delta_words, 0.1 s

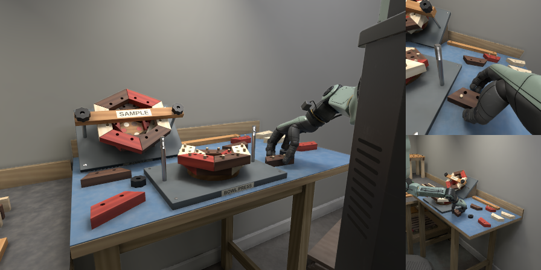R 269 251 774, -35 93 -13, -36 0 93, 57, tips 19 18 149, 30 94 150, 8 95 150, -13 48 79. Base. Camera 281, 0 22 98, 100 1 0

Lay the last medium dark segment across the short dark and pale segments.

R down 6 tipaway 0t500500500i500501500m499500500r500500500
